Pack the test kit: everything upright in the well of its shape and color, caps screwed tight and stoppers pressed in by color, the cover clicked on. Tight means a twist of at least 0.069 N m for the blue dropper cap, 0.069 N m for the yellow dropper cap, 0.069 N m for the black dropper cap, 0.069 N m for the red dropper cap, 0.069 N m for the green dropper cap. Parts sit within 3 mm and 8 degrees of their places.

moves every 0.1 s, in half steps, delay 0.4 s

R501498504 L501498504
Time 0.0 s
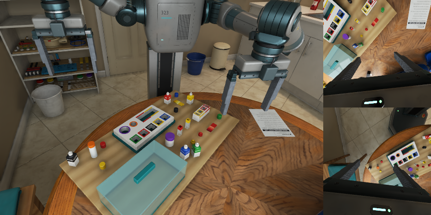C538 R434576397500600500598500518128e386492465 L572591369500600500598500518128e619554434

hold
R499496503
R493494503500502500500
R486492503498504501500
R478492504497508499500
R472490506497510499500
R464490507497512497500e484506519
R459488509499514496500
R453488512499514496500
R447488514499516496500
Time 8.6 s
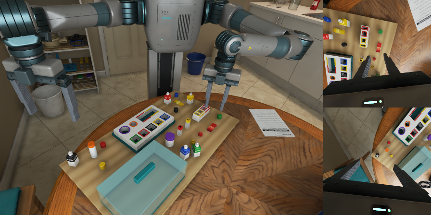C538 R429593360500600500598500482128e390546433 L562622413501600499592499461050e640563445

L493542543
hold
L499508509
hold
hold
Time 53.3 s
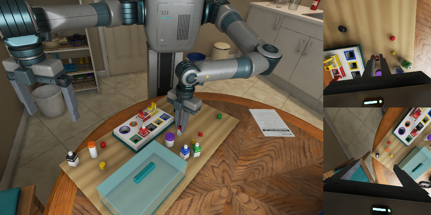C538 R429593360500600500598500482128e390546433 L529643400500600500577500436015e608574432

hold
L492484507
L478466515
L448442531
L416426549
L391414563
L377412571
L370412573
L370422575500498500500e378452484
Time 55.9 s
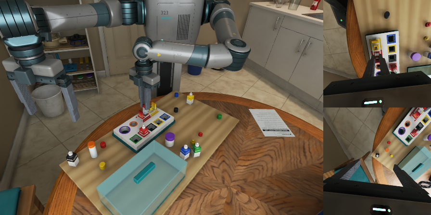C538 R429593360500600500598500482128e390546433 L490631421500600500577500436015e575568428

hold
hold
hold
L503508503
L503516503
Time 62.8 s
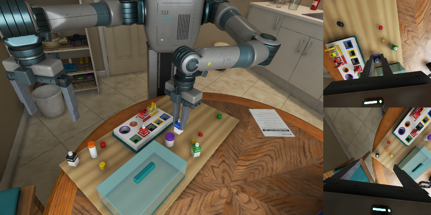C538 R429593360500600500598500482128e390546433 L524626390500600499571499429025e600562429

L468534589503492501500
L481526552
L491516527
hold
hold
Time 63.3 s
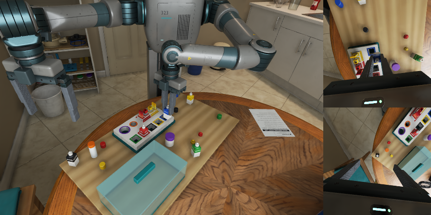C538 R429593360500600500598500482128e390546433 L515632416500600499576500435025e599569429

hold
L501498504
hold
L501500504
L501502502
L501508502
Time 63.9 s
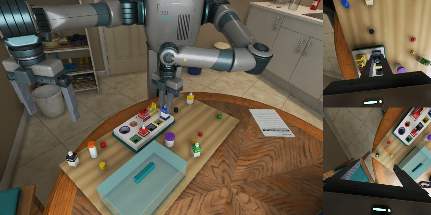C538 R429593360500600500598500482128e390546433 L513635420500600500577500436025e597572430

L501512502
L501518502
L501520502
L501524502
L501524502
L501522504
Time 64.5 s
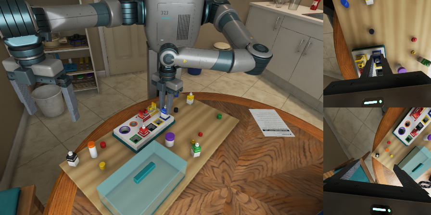C538 R429593360500600500598500482128e390546433 L513636421500600500577500436025e597573430

L503520503
hold
L503506501
hold
hold
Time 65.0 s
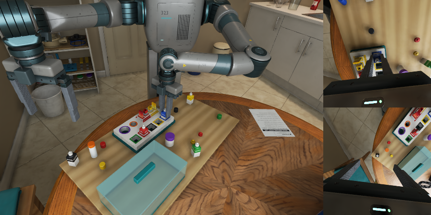C538 R429593360500600500598500482128e390546433 L513641421500600500577500436025e597576430

L501500502500502500514
L501500502500502500511
hold
hold
L501486502498500501504
L501466502
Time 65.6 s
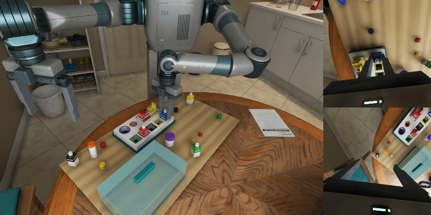C538 R429593360500600500598500482128e390546433 L513642420500600500576500436038e597577431

L511438513
L528410534
L555408565
L581432595500498500500
L603464619e594486522
L615488634
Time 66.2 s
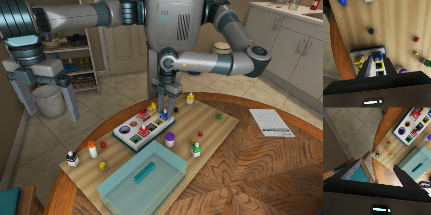C538 R429593360500600500598500482128e390546433 L513639421500600500576500435040e597575430

L619500638
L620508640
L605516625
L583524599
L555524565
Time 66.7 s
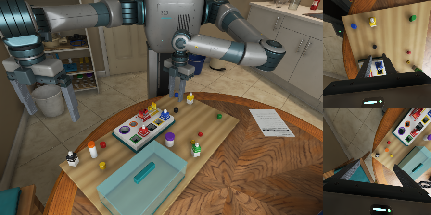C538 R429593360500600500598500482128e390546433 L527627437499600499577500436040e611569433

hold
L513508518
hold
hold
hold
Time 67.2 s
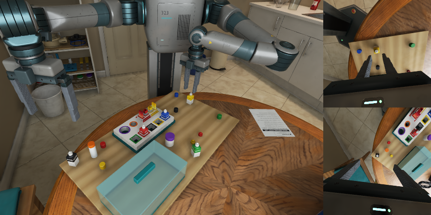C538 R429593360500600500598500482128e390546433 L545630458499600499577500436040e627573439

L503514503502498499500
L503530503
L503548503
L503558501
L501560504
L501552502
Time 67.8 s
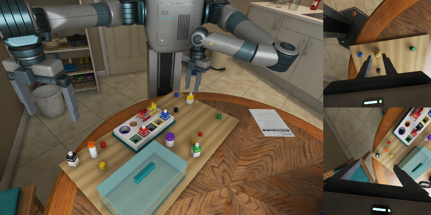C538 R429593360500600500598500482128e390546433 L546631460500600500577500436040e628574440

L501536504
hold
hold
L501502502
hold
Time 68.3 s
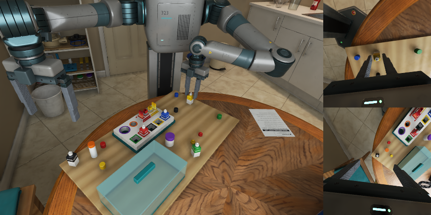C538 R429593360500600500598500482128e390546433 L547641460500600501577501436040e629582443

L501500502498500501475
hold
hold
hold
hold
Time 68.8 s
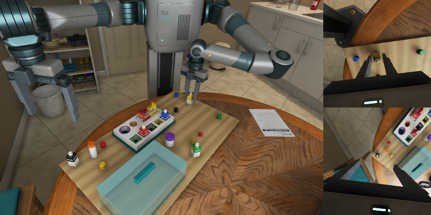C538 R429593360500600500598500482128e390546433 L547644460500600501577500437040e629583444

hold
L493484494
L484468480
L459450454
L435440426
L416432404
L405430393
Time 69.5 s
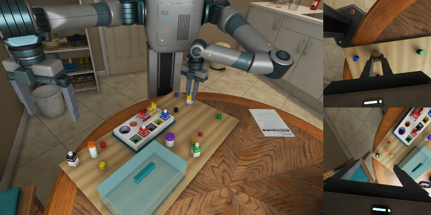C538 R429593360500600500598500482128e390546433 L546644460500600500577500437025e629583444

L403430387
L401430386
L401432386498502501500
L401432386
L400444384
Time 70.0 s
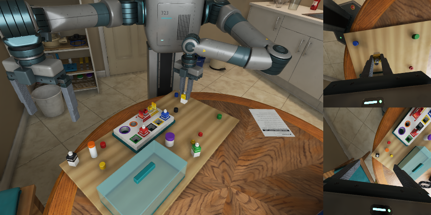C538 R429593360500600500598500482128e390546433 L535633446500600501577500437025e618575436

L403466387
L423520410
L449572438
L475596469
L491590486
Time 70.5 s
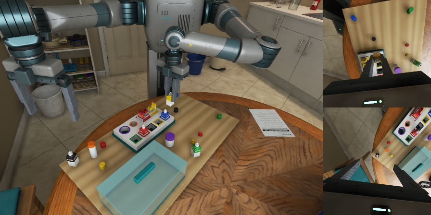C538 R429593360500600500598500482128e390546433 L516621424500600501577500436025e600564429

L499560498
L501532502
hold
hold
hold
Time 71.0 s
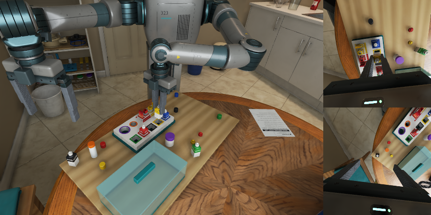C538 R429593360500600500598500482128e390546433 L505630412500600501577500436025e589569428

hold
L501500502
L501502502501500502500
L501508502
L501512502
L501518502
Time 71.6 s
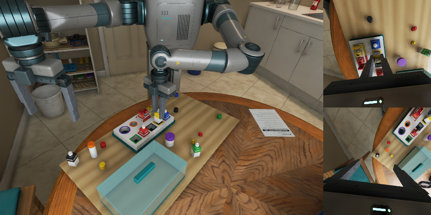C538 R429593360500600500598500482128e390546433 L505635412500600500577500436025e589571429

L501522502500500500500
L501524504
L501524504
L501522504
L503518501
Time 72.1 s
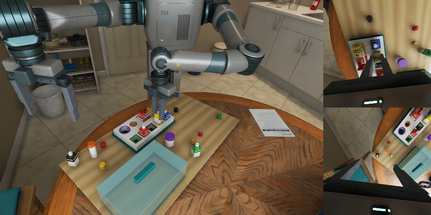C538 R429593360500600500598500482128e390546433 L505636412499600500577501436025e589573429

L503512501
hold
hold
L501502502500500500515
L501502502500500500511
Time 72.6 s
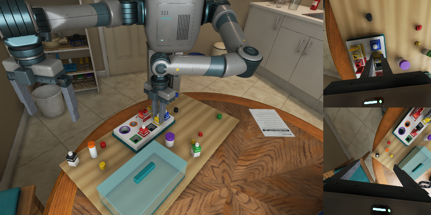C538 R429593360500600500598500482128e390546433 L505641412499600501577501436025e589576429

L501500502
hold
R504500505500500500460 L501494504
R510514509500498500460 L501478504
R518534513500496500460 L503454503e497466493
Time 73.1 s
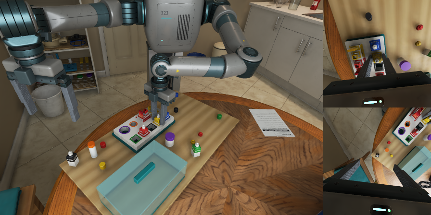C538 R429593360500600500598500482128e390546433 L505642412500600501577501436036e589576430

R531564520501494502460 L508414503
R545588528501492502462 L519382505
R553608533500492500500 L552374512
R559616535500492500500 L590382521499500498500
R559618535499490498500e502548499 L623406530
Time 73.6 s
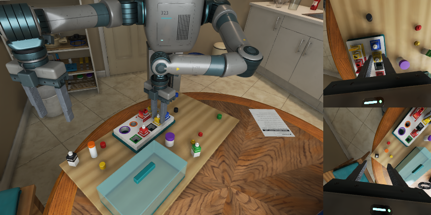C538 R430596360500600500599500483063e390547433 L505639412500600501577501436036e589575429

R556616534500490500500 L646424534
R546602530 L655440537e647446536
R532582522500494500500 L661446539e655436548
R518552514 L661450541e655438558
L664452542
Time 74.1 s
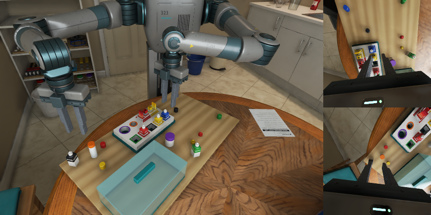C538 R440617366500600500599501489039e389555434 L518618414500600500577500436036e599562429

R504510505 L663450540
L663450540
L663450540
L663450540502500499500
L661452539
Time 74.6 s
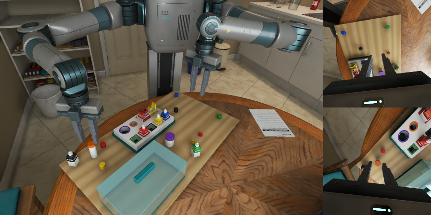C538 R444630369499600500600501492039e389561434 L548608421500600499577500436036e628552438

L655454537
L632462533
L600470526
L562482517
hold
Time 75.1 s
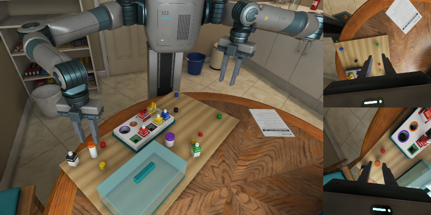C538 R445630369500600500600500492039e389561434 L578599428500600500577500436036e654548456

hold
hold
hold
R503514501 L501498504
R504532499499500498500
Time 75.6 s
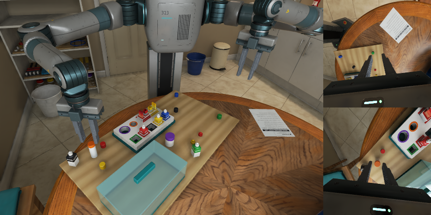C538 R445630369499600500600501492039e389561434 L594594432500600500577500436036e667546471

R504548499
R502552499
R501540502
R501522502498500501500
hold
hold
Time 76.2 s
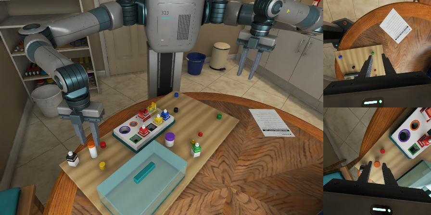C538 R445634369500600500600500492039e390563434 L594594432500600500577500436036e667546471

hold
R499498503500500500475
hold
hold
R501498502
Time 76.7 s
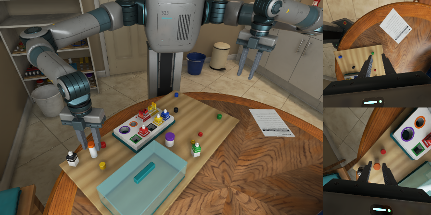C538 R445639369500600500600500492039e390565434 L594594432500600500577500436036e667546471

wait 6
R501480502
R505460507
R525438531500496500500
R549428561500492500500
R575440589500488500500
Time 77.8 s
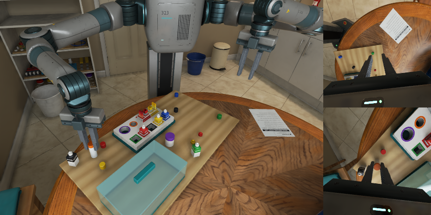C538 R445639369500600500600500492024e390565434 L594594432500600500577500436036e667546471

R593460610500486500500e506488493
R602480621502484499500
R606490626502484499500
R607494628502484499500
R603500623502486499500
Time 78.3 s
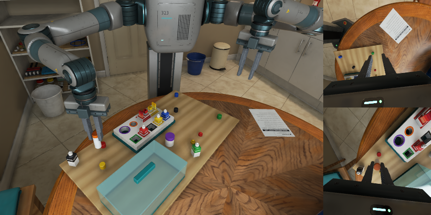C538 R451630375500600499600500495024e389562435 L594594432500600500577500436036e667546471

R586508602502488499500
R563516574
R536516544502494499500
R517512523
hold
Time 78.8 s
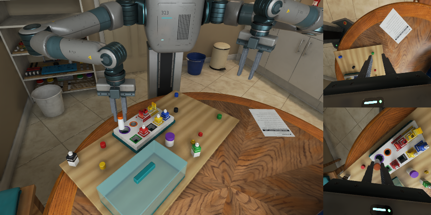C538 R470627398500600499600500505024e392562432 L594594432500600500577500436036e667546471

hold
hold
hold
R503500501
R503502501499500498500
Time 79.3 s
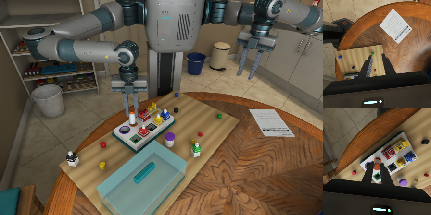C538 R478630407500600500600500509024e396565429 L594594432500600500577500436036e667546471

R503506501
R503512501
R501518502
R501522502
R499524503
R499524503
R499522503
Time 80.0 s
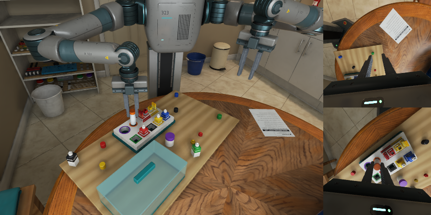C538 R478631407501600500600499509024e396565429 L594594432500600500577500436036e667546471

R501520502e504504499
hold
hold
hold
hold
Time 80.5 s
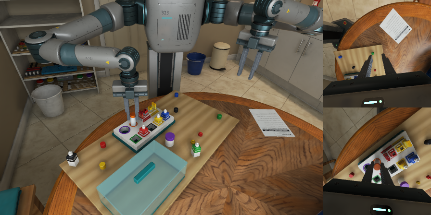C538 R478635407501600500600499509024e396568430 L594594432500600500577500436036e667546471

R499500503500500500515
R498500501500500500511
hold
hold
R501494502
